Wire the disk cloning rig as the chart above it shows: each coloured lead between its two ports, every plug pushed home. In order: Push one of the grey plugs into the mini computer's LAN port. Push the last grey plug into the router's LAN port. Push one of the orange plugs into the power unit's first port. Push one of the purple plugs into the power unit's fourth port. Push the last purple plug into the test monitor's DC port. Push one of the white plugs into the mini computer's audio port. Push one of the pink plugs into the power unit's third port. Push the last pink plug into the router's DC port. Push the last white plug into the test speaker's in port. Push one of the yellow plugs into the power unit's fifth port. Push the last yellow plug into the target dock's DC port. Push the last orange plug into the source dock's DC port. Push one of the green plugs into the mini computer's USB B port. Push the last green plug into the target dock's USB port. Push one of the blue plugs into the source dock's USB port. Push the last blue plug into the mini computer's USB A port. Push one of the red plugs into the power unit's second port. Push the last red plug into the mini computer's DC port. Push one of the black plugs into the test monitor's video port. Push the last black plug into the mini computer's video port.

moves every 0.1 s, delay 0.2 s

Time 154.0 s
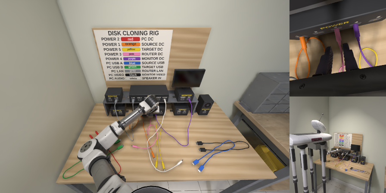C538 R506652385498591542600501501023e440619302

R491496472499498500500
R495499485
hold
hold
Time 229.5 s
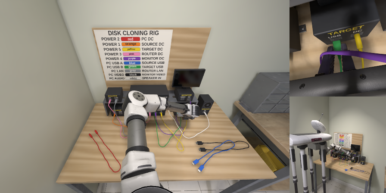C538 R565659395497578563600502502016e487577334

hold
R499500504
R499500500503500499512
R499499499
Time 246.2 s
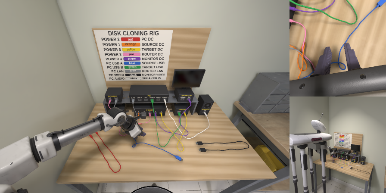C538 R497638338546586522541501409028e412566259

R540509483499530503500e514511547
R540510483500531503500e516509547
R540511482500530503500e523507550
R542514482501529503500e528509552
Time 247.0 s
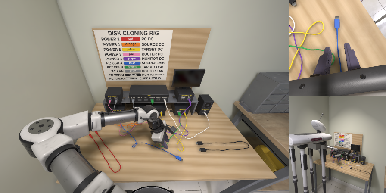C538 R530646324540590483461500408028e426573296

R516522493
R506513497
hold
R500500500
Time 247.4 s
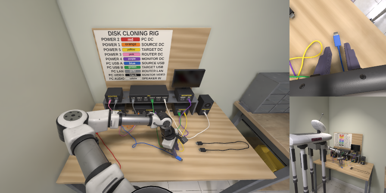C538 R541657319536590478448500415028e436579308

hold
hold
R504507499500501501500
R509515497
R509521497500502500500
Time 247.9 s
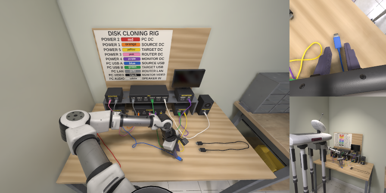C538 R542658319536590478448500414028e436580309

R505522499e507510506
R501519500e503507503
R500514500e503506502
R500508500
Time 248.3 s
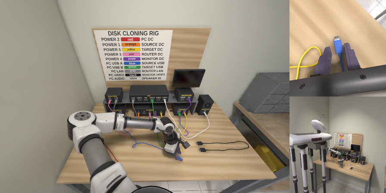C538 R545665318536591477447500415028e440584312

hold
hold
R500501500500500500472
hold
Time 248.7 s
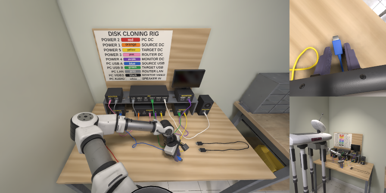C538 R545669318536591477446500416028e440586312

hold
hold
hold
hold
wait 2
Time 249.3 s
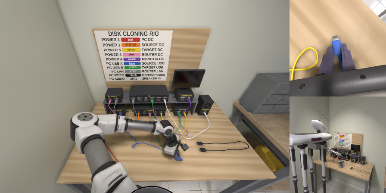C538 R545669318536591477446499416016e440586312

R500492500
R500480501
R496465503500497500500
R492454505500492500500e487471487
R484451509500484500500
R479454513500476500500
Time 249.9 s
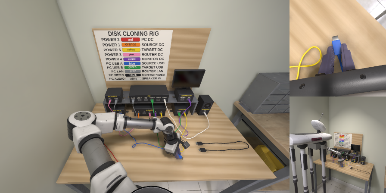C538 R544662318536591478448500415016e439583311

R476460517499471500500
R474467520499468500500e478472465
R473472521499467499500e481471464
R471475523500466499500e484472464
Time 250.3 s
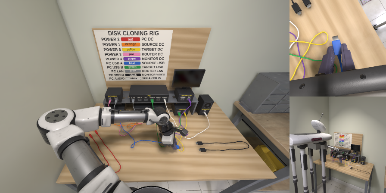C538 R537643323541591490475500403016e430570300

R470478524500467500500e488474467
R469481526500467500500e492475470
R469484527499467500500e492486475
R469485528500467500500e492495480
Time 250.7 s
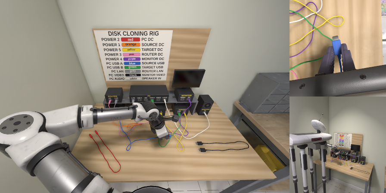C538 R525633333542590509521500402016e423559286

R469487529500467500500e495497486
R469489530500466500500e496502492
R470491531500466500500e499501498
R471493533500466499500
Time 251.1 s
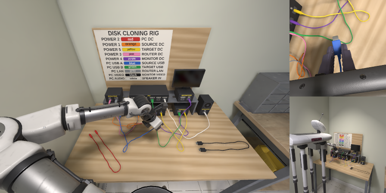C538 R513626344534590527562500422016e420555277

R472494535500467500500e503502509
R472496535500467500500e505504514
R473498540500468500500
R473499545500471500500
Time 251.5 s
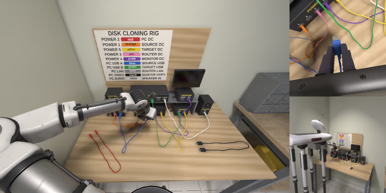C538 R501623357518590539591499459016e420555278

R478502550500479500500
R482505551500487500500e514505528
R490507543501494500500
R495506531
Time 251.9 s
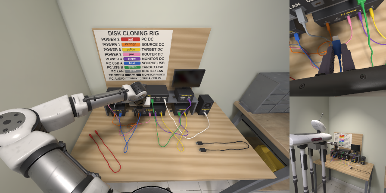C538 R491622372503590543600499494016e424556287

R500504516
R500502506
hold
hold
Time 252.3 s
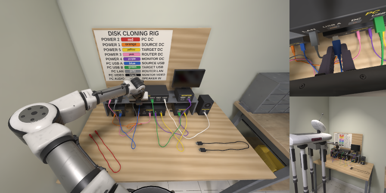C538 R488625387500590544600500502016e428559294

hold
R500501505499500501500
R500501511499500502500
R500501513500500502500
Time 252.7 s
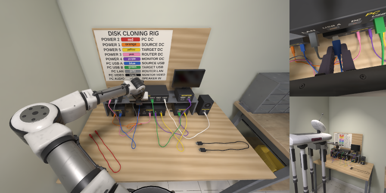C538 R488625388500590544600500502016e428559295

R500501511
R500500509
R500500509
R500500511e505500506
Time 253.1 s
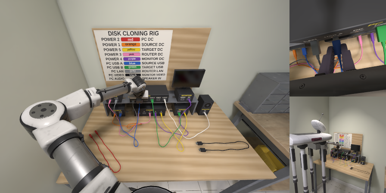C538 R488626392498590543600502502016e430560298

R500500512e505498505
R500500511e504501505
Re501502502
hold
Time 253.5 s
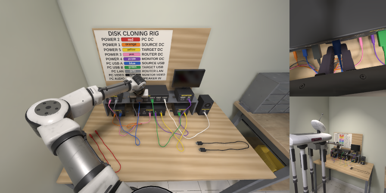C538 R487626394497591542600502502016e432560300

hold
R501500503
R500500500502500500512
R500500499
hold
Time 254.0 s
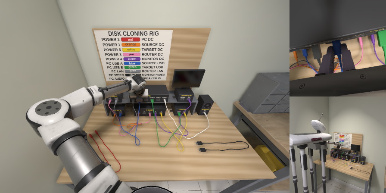C538 R487626394497591542600502502016e432560300

hold
hold
R500500500
R500499499
